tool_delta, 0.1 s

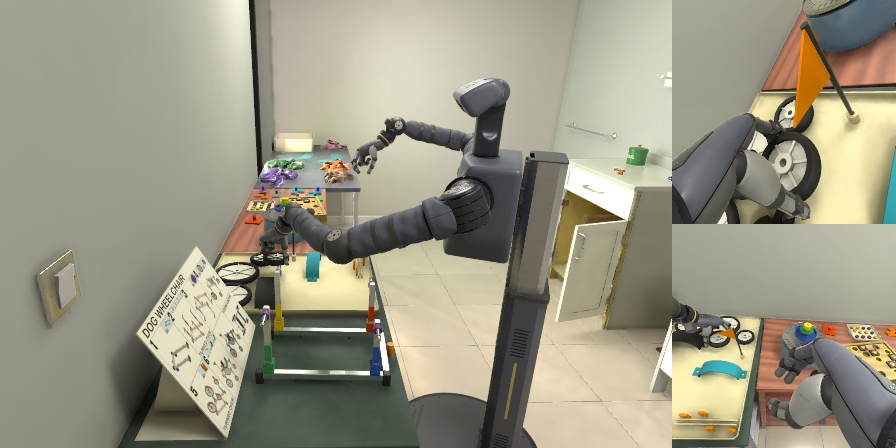R 112 397 1690, -14 87 -48, -96 0 29, 27, tips 15 25 125, 24 68 125, 6 67 125, -10 40 66, -22 39 60. L -205 656 1431, 0 100 0, 76 0 -66, 92, tips 14 6 124, 24 -103 125, 6 -99 126, -9 -41 57, -21 -40 52. Base. Camera 1523, 0 35 94, 100 -1 0

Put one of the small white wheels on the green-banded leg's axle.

R500500500500500500501t500500500m500500500l500500500 L501500499500500500485t501482503i499508502m500509500r499499499l500499500 B500500500
